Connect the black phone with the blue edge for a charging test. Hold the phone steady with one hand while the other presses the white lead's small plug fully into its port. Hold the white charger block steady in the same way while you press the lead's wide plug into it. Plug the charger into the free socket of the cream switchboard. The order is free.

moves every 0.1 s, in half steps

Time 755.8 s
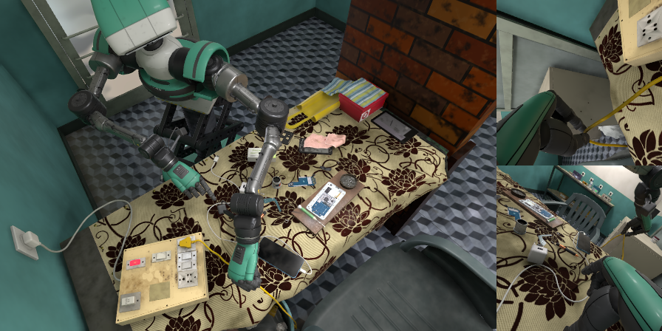C554 R447715380524597495573479435071t515488623i515604624m506544574r490540566l479539559e347674444 L491700300540587472558499581000t515464625i516448626m506455563r490457556l478458551e507665412

hold
hold
hold
hold
hold
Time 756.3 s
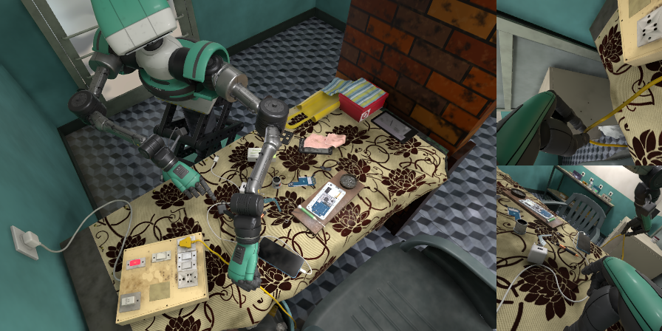C554 R447715380524597495573479435071t515488623i515604624m506544574r490540566l479539559e347674444 L491700300540587472558499581000t515464625i516448626m506455563r490457556l478458551e507665412

hold
hold
hold
hold
hold
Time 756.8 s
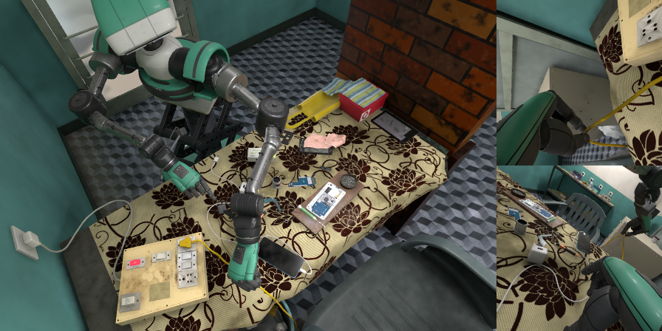C554 R447715380524597495573479435071t515488623i515604624m506544574r490540566l479539559e347674444 L491700300540587472558499581000t515464625i516448626m506455563r490457556l478458551e507665412

hold
hold
hold
hold
hold
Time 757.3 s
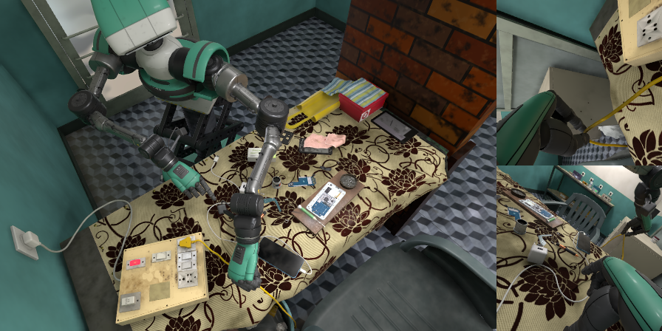C554 R447715380524597495573479435071t515488623i515604624m506544574r490540566l479539559e347674444 L491700300540587472558499581000t515464625i516448626m506455563r490457556l478458551e507665412

hold
hold
hold
hold
hold
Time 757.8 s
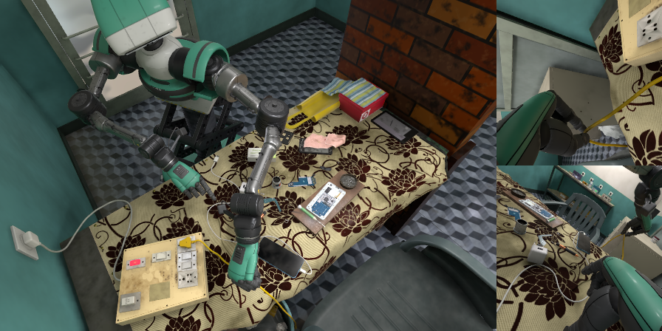C554 R447715380524597495573479435071t515488623i515604624m506544574r490540566l479539559e347674444 L491700300540587472558499581000t515464625i516448626m506455563r490457556l478458551e507665412

L504500500
hold
hold
hold
hold
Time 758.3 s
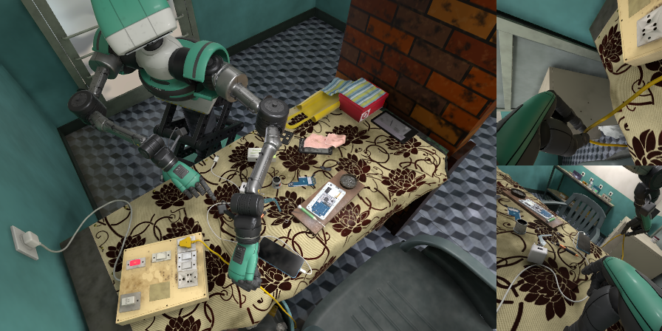C554 R447715380524597495573479435071t515488623i515604624m506544574r490540566l479539559e347674444 L491700300540587472558499581000t515464625i516448626m506455563r490457556l478458551e507665412

hold
hold
hold
hold
hold
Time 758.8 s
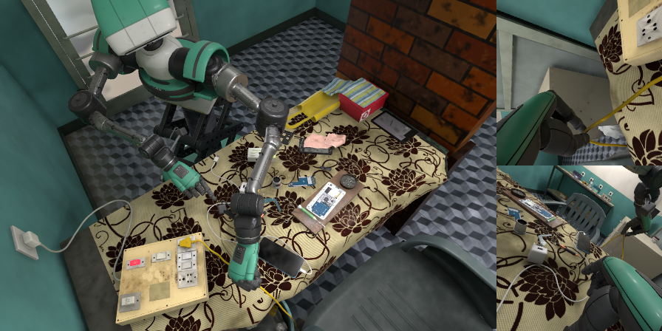C554 R447715380524597495573479435071t515488623i515604624m506544574r490540566l479539559e347674444 L491700300540587472558499581000t515464625i517448626m506455563r490457556l478458551e507665412

hold
hold
hold
hold
hold
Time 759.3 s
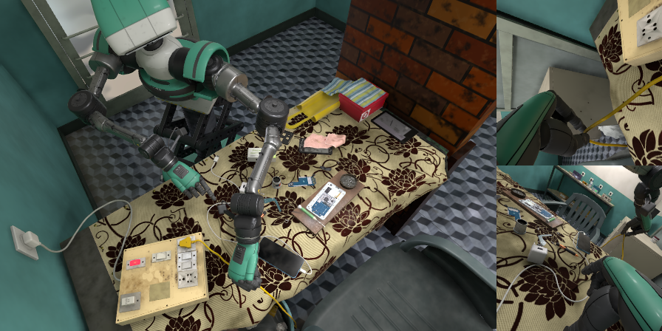C554 R447715380524597495573479435071t515488623i515604624m506544574r490540566l479539559e347674444 L491700300540587472558499581000t515464625i517448626m506455563r490457556l478458551e507665412

hold
hold
hold
hold
hold
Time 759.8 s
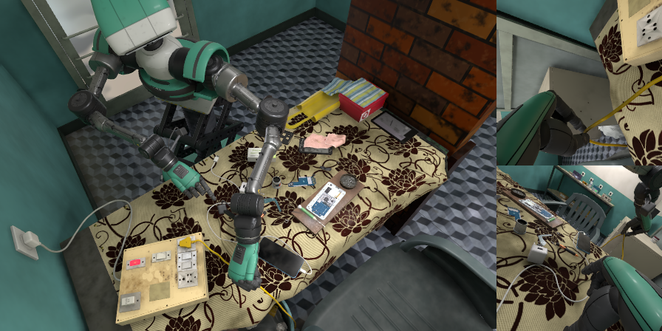C554 R447715380524597495573479435071t515488623i515604624m506544574r490540566l479539559e347674444 L491700300540587472558499581000t515464625i517448626m506455563r490457556l478458551e507665412

hold
hold
hold
hold
hold
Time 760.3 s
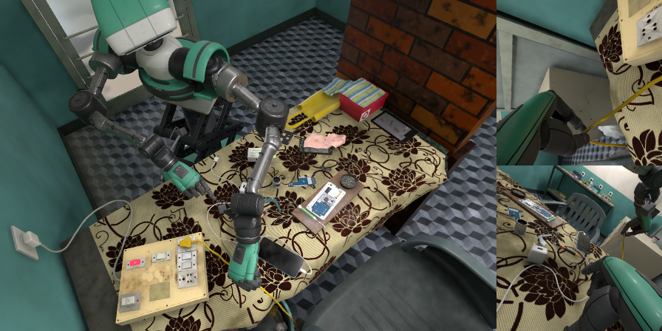C554 R447715380524597495573479435071t515488623i515604624m506544574r490540566l479539559e347674444 L491700300540587472558499581000t515464625i517448626m506455563r490457556l478458551e507665412

hold
hold
hold
hold
hold
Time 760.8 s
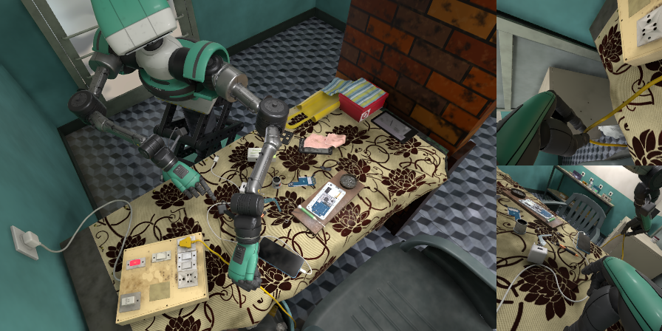C554 R447715380524597495573479435071t515488623i515604624m506544574r490540566l479539559e347674444 L491700300540587472558499581000t515464625i517448626m506455563r490457556l478458551e507665412

hold
hold
hold
hold
hold
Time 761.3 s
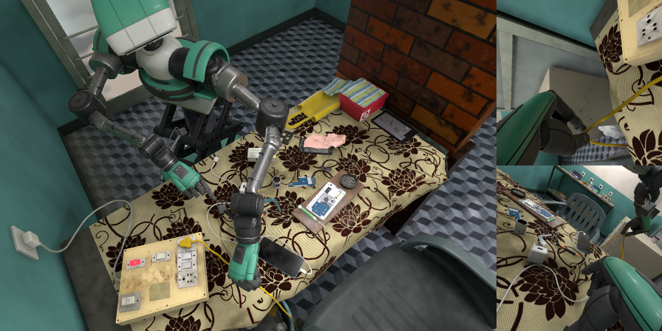C554 R447715380524597495573479435071t515488623i515604624m506544574r490540566l479539559e347674444 L491700300540587472558499581000t515464625i517448626m506455563r490457556l478458551e507665412

hold
hold
hold
hold
R497496501500506500500t500506502i500498501 L496484504
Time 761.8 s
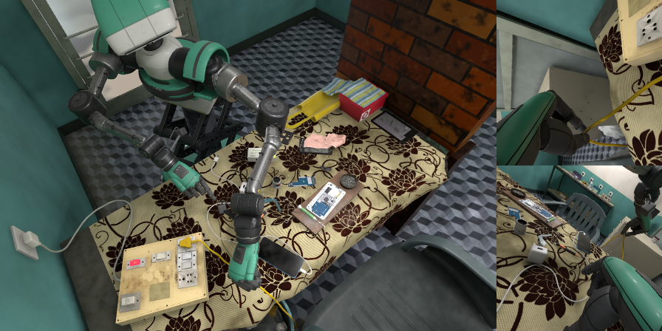C554 R447715380524597495573479435071t515488623i515604624m506544574r490540566l479539559e347674444 L491700300540587472558499581000t515464625i517448626m506455563r490457556l478458551e507665412

R494492499503512499500t500513502i500493501 L486468511501500503500
R490486497505522498500t500516501i500488501 L479456516501502503500
R488484496507530499500i500488500 L475450519503502504500
R487482496506534496500t500509500i500489500 L474450521503502504500
R483480494505536494500t500511500i500489500 L471450521502502505500
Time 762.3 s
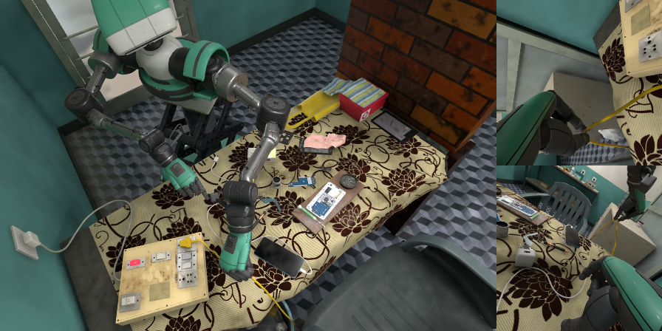C554 R445712379524597495558481421045t515505624i515588625m506544574r490540566l479539559e345672444 L486690304537589473559499581000t515464625i516448626m506455563r490457556l478458551e508663413

R481478493504538491500t500513500i500488500 L469452522502502505500
R480478495503538490500t500510500i500489500 L466452523504502504500
R480478495502536487500t500502500i500497500e485496504 L465452525504504504500
R479478492498534486500t500498500i500498500 L464456527504504506500
R478478491496532482500t500498500 L466458528505502507500
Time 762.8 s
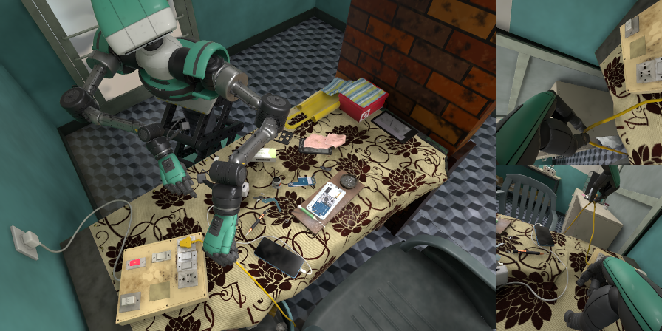C554 R440707377532594487528478406029t515516625i515576626m506544574r490540566l479539559e341671445 L477678310533591474561500579000t515464625i516448626m506455563r490457556l478458551e508661412

R477478493495532479500t500504499i500493499m500500499e477506506 L465460529506502505500
R475480492494530477500t500502500i500498500m501500500e474496507 L461460529506504505500
R475478492493528474500t500503500i500497500e476504508 L457460532504504506500
R476478495492526471500i500502500m500500501 L453454537503504508500
R476480495492524471500 L453460539504502506500
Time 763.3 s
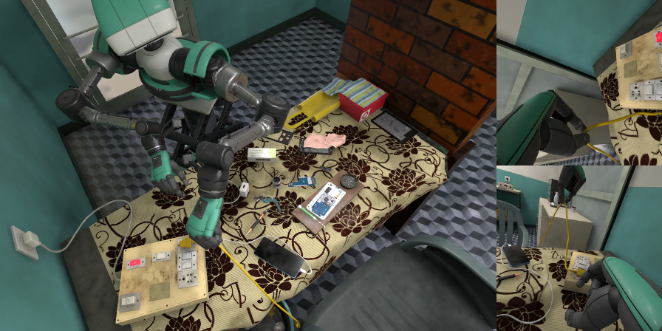C554 R435701374544586474500471404024t515518624i515573625m507543574r490540566l479539559e335674447 L469671316528593478563500578000t515464625i517448626m506455563r490457556l478458551e507659412

R476482490492522471500 L456472534506502505500
R478484487493520470500 L457480532506504505500e496492498
R477486488492520467500 L458480535506504505500e501490503
R478484491492518467500 L458480539505502507500
R477486493492516467500 L455484540505502507500
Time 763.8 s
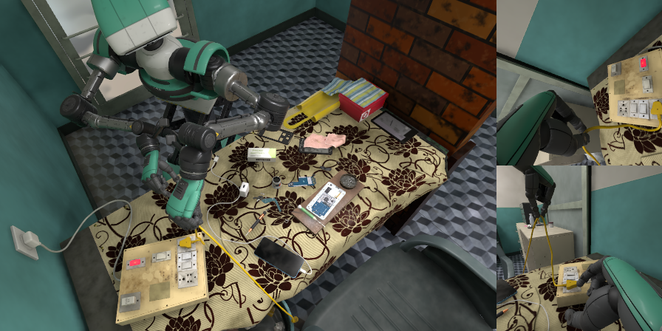C554 R429696371561567457471468410025t515519625i515574625m506543574r490540566l479539559e331685452 L456664327522596482565499576000t515464625i517448626m506455563r490457556l478458551e506657411

R477484488493516465500e494542521 L453488539505504507500
R479486489494514463500e495542522 L455494540506504505500
R479486489494514463500e500544522 L455496540506504505500
R480488490494512463500e504546524 L455500540506504505500
R479486487494512463500 L454502542505504507500
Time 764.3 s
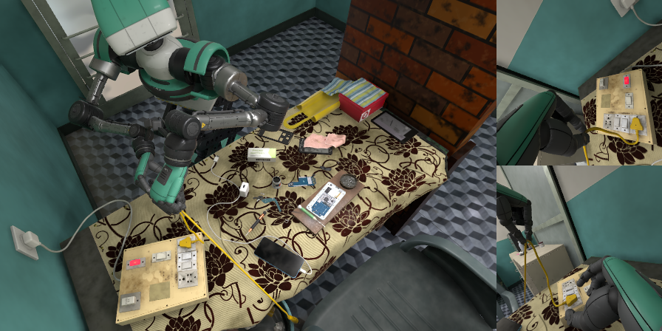C554 R424692367572542446451476416025t515519625i515574625m506543574r490540566l479539559e330697458 L445663337517598486568499574000t515464625i517448626m506455563r490457556l478458551e506657411

R479486489496510464500 L455504545505504507500
R480488490496510462500 L459510542506504505500
R481488488496508462500 L460514540506504505500
R483490489496508464500 L460516540506504505500
R484490492497508470500 L461518541504504504500
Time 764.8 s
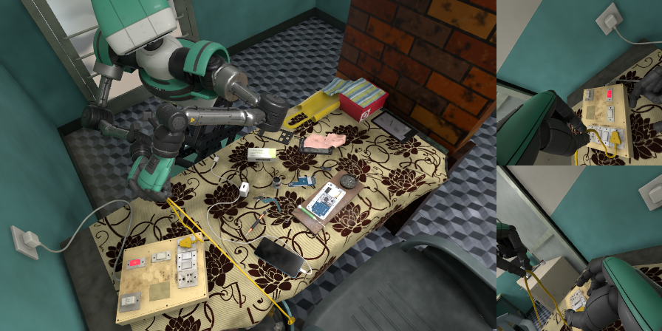C554 R419688364577516439439491421025t515519625i515574625m506543574r490540566l479539559e334708464 L434667348511599490570499571000t515464625i517448626m506455563r490457556l478458551e506658411

R487492494497506474500 L464520540504504504500
R491492496498504481500 L470514532504504504500
R495496497499502488500 L479510521504502504500
L487504512
hold
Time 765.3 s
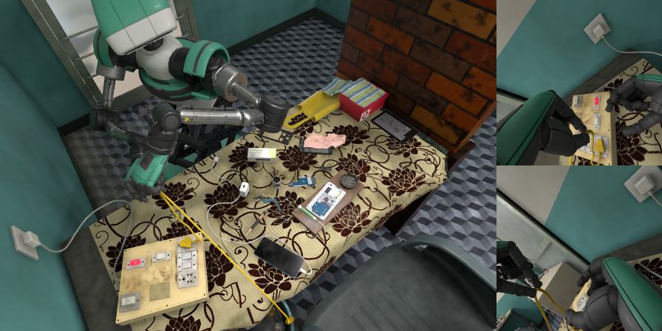C554 R417686362577504436436500423025t515519625i515574625m506543574r490540566l479539559e338712467 L427671355508599493572499570000t515464625i517449626m506455563r490457556l478458551e506659411

hold
hold
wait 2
R499496502
hold
hold
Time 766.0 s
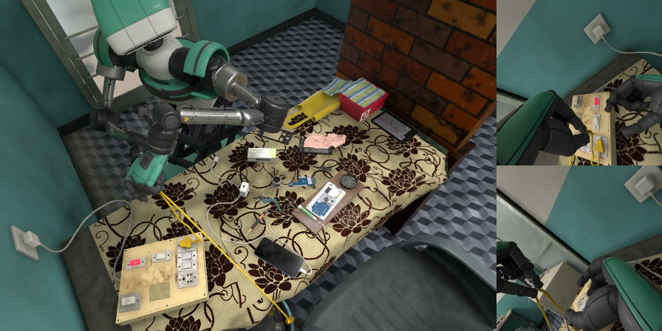C554 R417686362577504436436500423025t515519625i515574625m506543574r490540566l479539559e338712467 L427671355508599493572499570000t515464625i517449626m506455563r490457556l478458551e506659411

hold
R509494496498500499500t500505500i500495500
R519492489i500490500
R525490486498500499500t500505500
R524490483498502499500t500505500i500496500
R525488481t500504500i500498500e521482477
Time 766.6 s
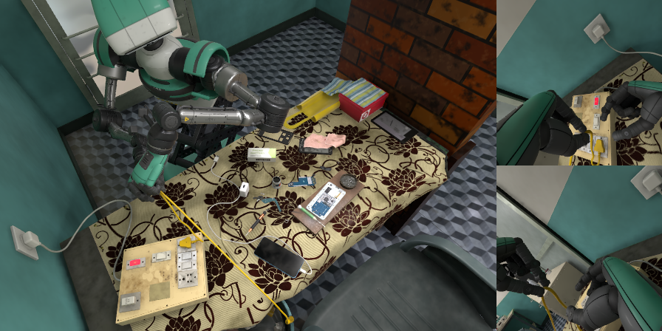C554 R421684359577502436436499423014t515525625i516565625m506543574r490540566l479539559e343711464 L427671355508599493572499570000t515464625i517449626m506455563r490457556l478458551e506659411

R527488482499500497500t500502500i499500500e510472471
R527488482496500498500t500506498i500493498m500500499e506466470
R524490483t500502500i500499500m500500499e507468472
R521490486498500499500t500507498i501494498e507472477
R516492490t501514496i502487496m500500497r500500497l500500497e506478483
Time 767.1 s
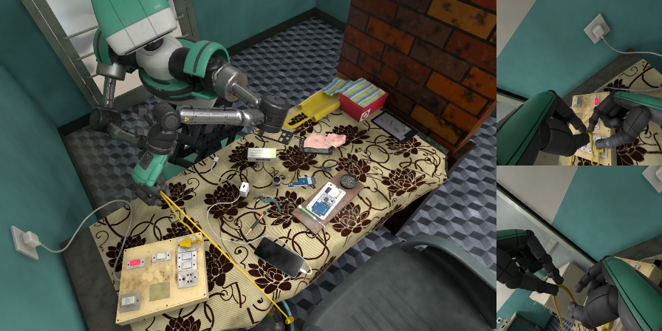C554 R428681354577500436436499423007t515531624i516562625m506543574r490540566l479539559e345704457 L427671355508599493572499570000t515464625i517449626m506455563r490457556l478458551e506660411

Rt499499501i499502501m500500501r500500501l500499500
Rt500501500i500500501m500500501r500501500l500499500
R499498502t499492502i498510502m500500502r500500502l500500502
Rt500495501i499505501
Rt500500501i500500501
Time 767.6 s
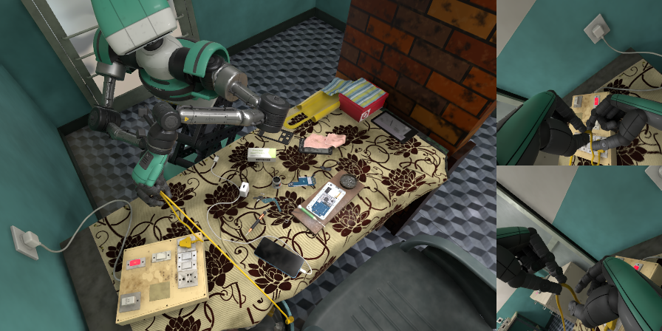C554 R429681354577500436436499423007t515531624i515563625m506543574r490540566l478539559e346702456 L427671355508599493572499570000t515464625i517449626m506455563r490457556l478458551e506659411

Rt500505500
Ri501495500
Rt500505500i501494500
Ri500495500
Rt500503500i500495500
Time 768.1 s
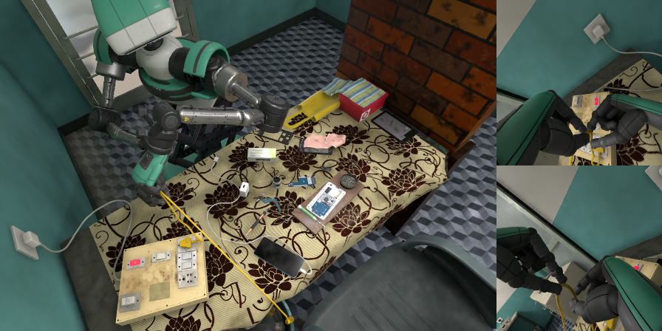C554 R429681354577500436436499423000t515537624i516557626m506543574r490540566l478539560e346702456 L427671355508599493572499570000t515464625i517449626m506455563r490457556l478458551e506659411

Rt500504500i501494500
Rt500505500i501494499
Rt500506500i501493499
Rt500508499i501493498
Rt500509497i501491497r500500499
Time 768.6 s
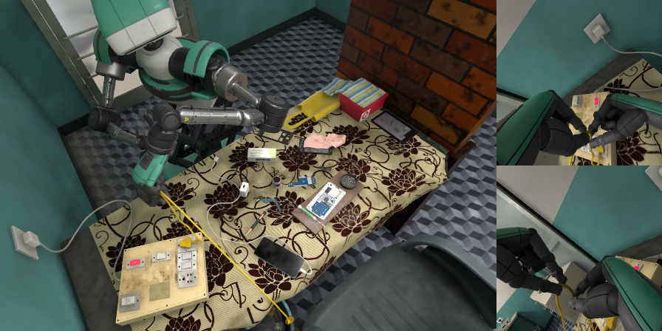C554 R429681354577500436436499423000t515538626i516554626m506543574r490540566l478539560e346702456 L427671355508599493572499570000t515464625i517449626m506455563r490457556l478458551e506659411

Rt501520493i503481493m500500497r500500497l501500498
Rt502529487i505473487
Rt502531486i505472486m500500497r500500497l501500497
Rm500500497r500500497
Rm500500497r500500497l501500497
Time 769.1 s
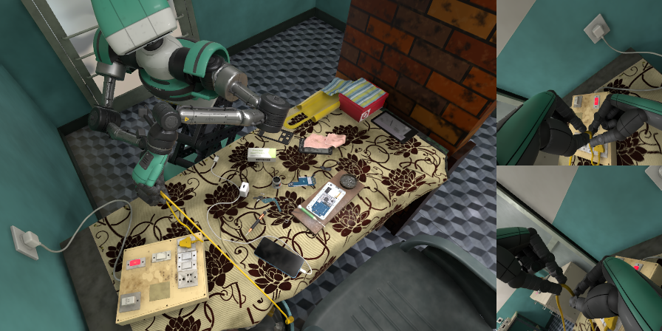C554 R429681354577500436436499423000t516539625i517553626m506543570r490540562l479539557e346702456 L427671355508599493572499570000t515464625i517449626m506455563r490457556l478458551e506659411

Rm500500497r500500497
Rm500500497r500500497l500500498
Rm500500497r500501497l500500498
Rm500500497l500500498
Rm500500497r500501498l500501498
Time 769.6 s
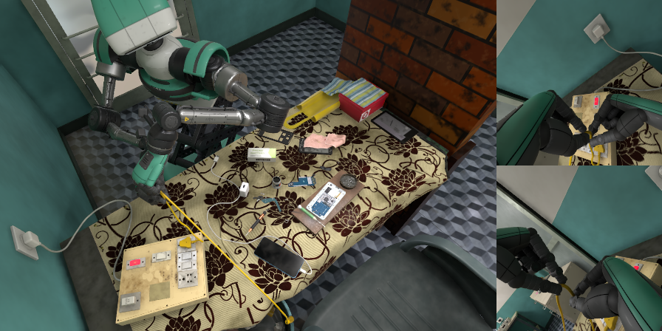C554 R429681354577500436436499423000t516539625i517553626m506544565r491540558l479539553e346702456 L427671355508599493572499570000t515464625i517449626m506455563r490457556l478458551e506659411

Rm500501498
Rm500501498r499501499
Rm500501499l500501499 L502496501
Rr499501499 L509498496
Rr500502499l500501499 L516500490
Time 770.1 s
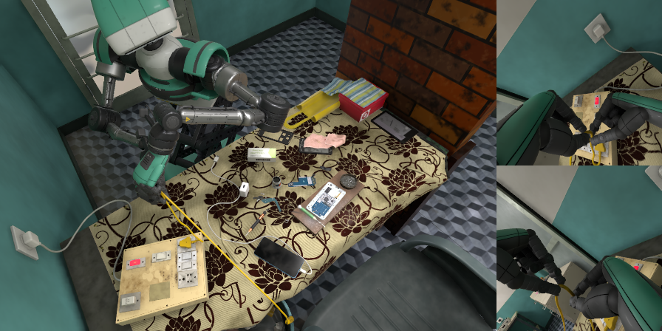C554 R429681354577500436436499423000t516540625i516553626m506545563r490542556l478541551e346702456 L428670354508599493572499570000t515464625i517449626m506455563r490457556l478458551e507659412

L521502486
L521504484
L524508483
L523512485
Rt503528487 L521516486
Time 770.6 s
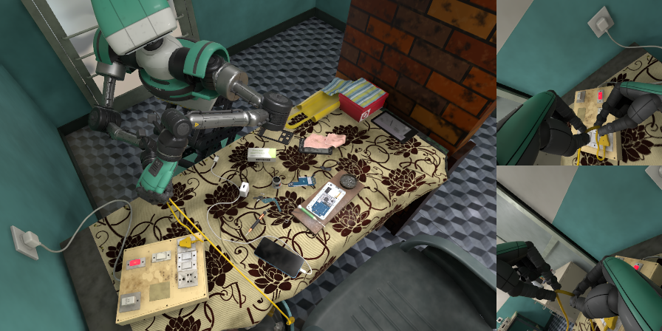C554 R429681354577500436436499423000t516540625i516553626m506545563r490543556l478542551e346702456 L434672350508599493572499570000t515464625i517449626m506455563r490457556l478458551e509660414

L517518488
L514520489
L513522491
L513522491
L513520491
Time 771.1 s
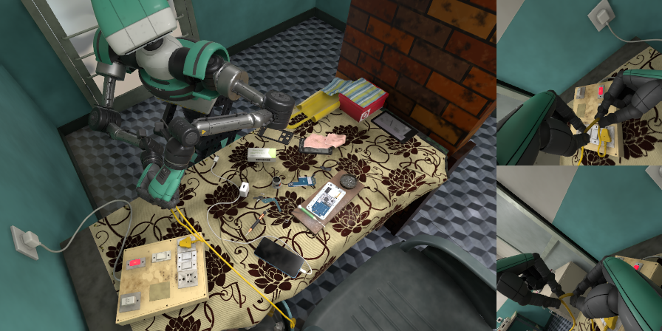C554 R429681354577501436436499423000t516541625i517552626m506545563r490543556l478542551e346702456 L437677348508599493572499570000t516464625i517449626m506455563r490457556l478458551e511661416

L507514495
hold
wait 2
L499498502500500500500
hold
L500498500
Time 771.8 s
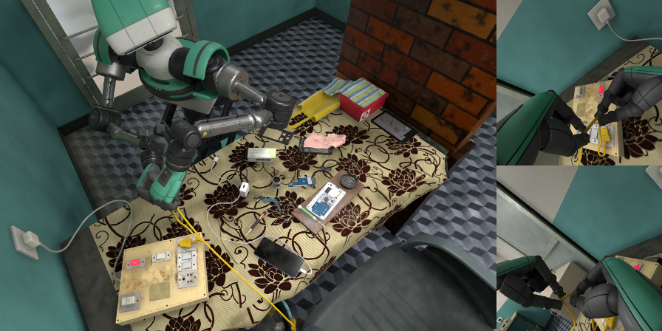C554 R429681354577500436436499423000t516541624i517552626m506545563r490543556l478542551e346702456 L437678347507600493572499570000t516464625i517449626m506455563r490457556l478458551e511661416

hold
L502502501
Lt501482493i503516493m500500501r500500501l500500501
L503504499498500499500t500496497i500499498m500501505r500501503l501502503
L503504499t500510499i499484500m500500508r500502508l501502507
Lt499515500i498480500m500499507r500501505l501502507
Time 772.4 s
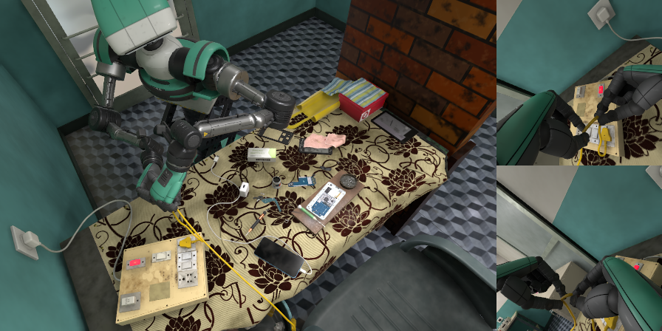C554 R429681354577500436436499423000t516541624i517552626m506545563r490543556l478542551e346702456 L438679347507599493572500570000t516465624i516444625m507456568r490459560l479460554e512661416

Lt499516501i499481500m500501507
Lt499508500i499491500r500500502l500500502
Lt500502500i500498500l500500501
Li500501500r500500502
Lr500500502
hold
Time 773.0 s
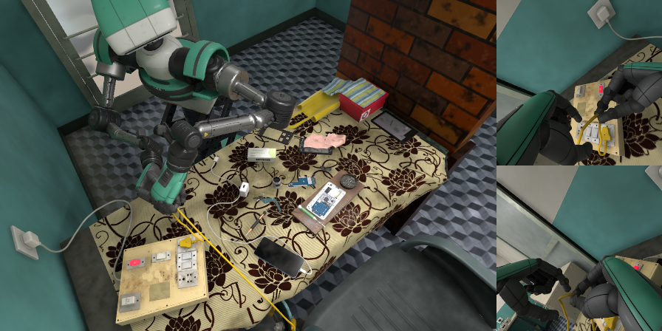C554 R429681354577500436436499423000t516541624i517552626m506545563r490543556l478542551e346702456 L438679347508599493572500570022t515479624i515428625m507457574r490459565l479461559e512661417

L504490497
L513480491
R496500503 L525482481499500497500
R493506505e488496501 L537492471497498496500
R489510508e482494500 L546516462496496496500
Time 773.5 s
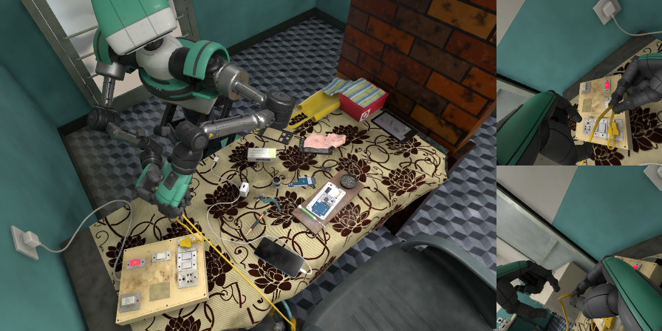C554 R428682354577500436436499423000t516541624i517552626m506545563r490543556l478542551e345702456 L442676343509599492571499570022t515479624i515428625m507457574r490459566l479461559e511661416

R488510510e479494501 L551538456495494493500
R488512510e482500504 L552554454493492492500
R488512510e486504506 L550556454493492492500
R487512509e490512511 L550556454493494492500
R487512509e493518514 L549556455493494492500
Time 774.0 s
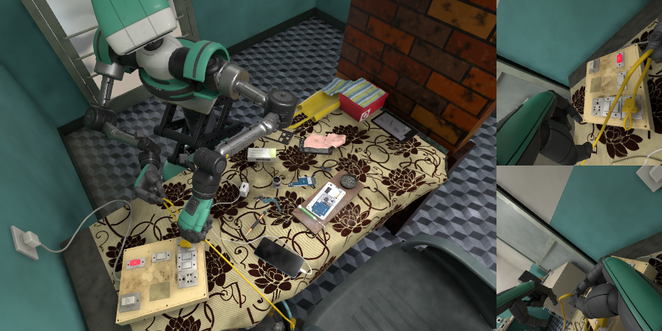C554 R425685356577500436436499423000t516541624i517552626m506545563r490543556l478542551e341703458 L457690330516598487567498574022t515479624i515428625m507457574r490459566l479461559e513662418

R487512509e496522516 L552554454493492492500
R488512510e498522517 L552554454493492492500
R488514510e499522520 L552554454491494491500
R487512509e499522520 L549554455491494491500
R487512509e499522520 L549556455493494492500
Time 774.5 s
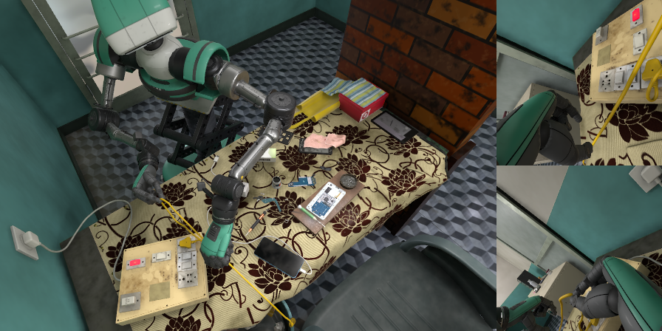C554 R423688358577500436436499423000t516541624i517552626m506545563r490543556l478542551e341708462 L470703318524596483562499578022t515479624i515428625m507457574r490459566l479461559e513665418

R487512509e499520520 L549556455493492492500
R487512509e496516518 L550556454493492492500
R487512512e493512514 L549554455493494492500
R487512512e489510513 L546550458493494492500
R488510510e490508511 L540544464492494494500
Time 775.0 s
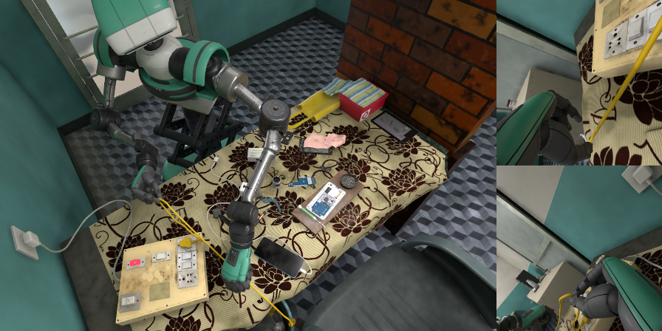C554 R420692360577500436436499423000t516541624i517552626m506545563r490543556l478542551e340712466 L483718306531593479557499582022t515479624i515428625m507457574r490459566l479461559e509669414

R489510508e491506509 L531534473494496495500
R490506506 L521522481496498496500
R493502505 L512508490
hold
L499498502
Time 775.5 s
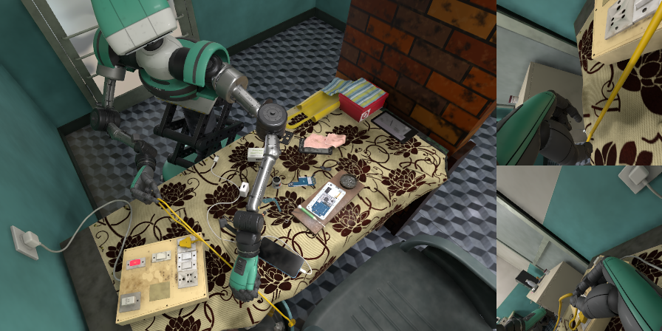C554 R418694361577500436436499423000t516541624i517552626m506545563r490543556l478542551e338713468 L488723302534591477556500583022t515479624i515428625m507457574r490459566l479461559e507671412

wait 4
L499496502
hold
L497496501
hold
hold
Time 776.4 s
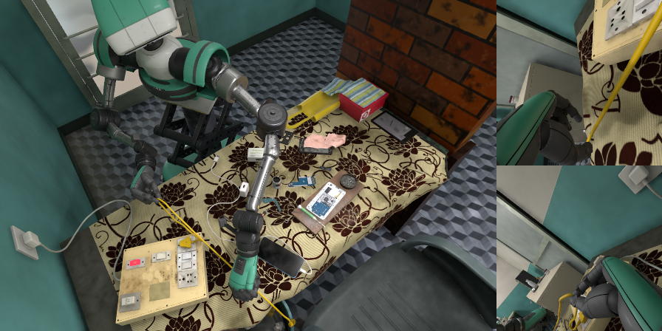C554 R418694361577500436436499423000t516541624i517552626m506545563r490543556l478542551e338713468 L488723302534591477556500583022t515479624i515428625m507457574r490459566l479461559e507671412

L507504499t500496500i500503500
L514510494t500495500i500504500
L520514492500502500500t500495500i500504500
L520514492t500496500i500505500
L521514493500504500500t500497499i500503499
